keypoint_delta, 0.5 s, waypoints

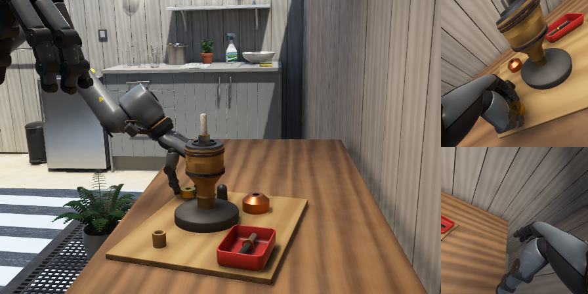R -198 47 501, 0 100 0, 89 0 -46, 96, tips 17 -13 122, 29 106 123, 6 107 125, -18 107 121. L -84 363 1022, 0 100 -1, -99 0 14, 29, tips 17 -24 123, 26 -69 125, 6 -69 125, -14 -64 121. Base. Camera 398, -1 25 97, 100 2 0

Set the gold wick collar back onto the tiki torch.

R499500500501500499501498499 L503380493517499483484500522t501490498i499508498m500505499r500500500 B500500500
